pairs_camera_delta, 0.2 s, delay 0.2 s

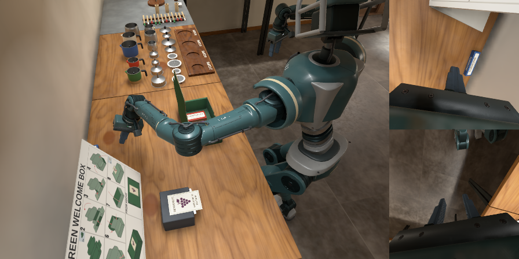R 417 -406 1325, 3 68 73, -75 50 -43, 40. L -307 46 1069, -42 70 58, -87 -13 -47, 0. Base. Camera 1685, -2 -68 -73

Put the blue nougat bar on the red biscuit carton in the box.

R: position x=+0 y=+0 z=+0 | L: position x=-92 y=+27 z=+23 rotation rx=-4.0 ry=-11.5 rz=+10.9 grip=+1 | base forward=+0 left=+0 turn_left=+0.0
